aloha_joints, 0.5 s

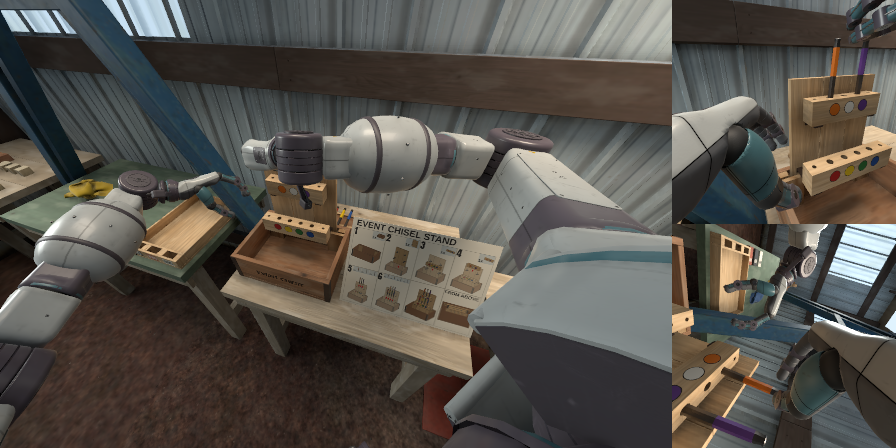R joints 86 57 -76 131 13 -74 -1, 695 -210 453, 76 -56 -32, 59 81 -1, 18, tips 21 39 153, 29 78 155, 6 78 155. L joints 73 19 -56 59 114 -60 -34, 809 -77 259, -30 -56 -77, -53 77 -36, 69, tips 21 -13 153, 30 -102 154, 6 -103 154. Torso joints 550. Base. Head -32 44. Camera 122 -43 734, 61 -38 -69, -53 -85 0
[1.268, 0.335, -0.976, 1.035, 1.992, -1.051, -0.595, 0.58, 0.021, -0.013, 0.153, 0.030, -0.102, 0.154, 0.006, -0.103, 0.154, 1.506, 0.992, -1.321, 2.294, 0.230, -1.289, -0.012, 0.15, 0.021, 0.039, 0.153, 0.029, 0.078, 0.155, 0.006, 0.078, 0.155, 0.550, 0.000, 0.000, 0.000, -0.560, 0.766]

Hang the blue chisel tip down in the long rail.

[1.270, 0.335, -0.976, 1.035, 1.992, -1.051, -0.595, 0.58, 0.021, -0.013, 0.153, 0.030, -0.102, 0.154, 0.006, -0.103, 0.154, 1.561, 1.253, -1.209, 2.128, 0.886, -0.843, -0.135, 0.15, 0.021, 0.039, 0.153, 0.029, 0.077, 0.154, 0.006, 0.078, 0.155, 0.550, 0.000, 0.000, 0.000, -0.560, 0.766]
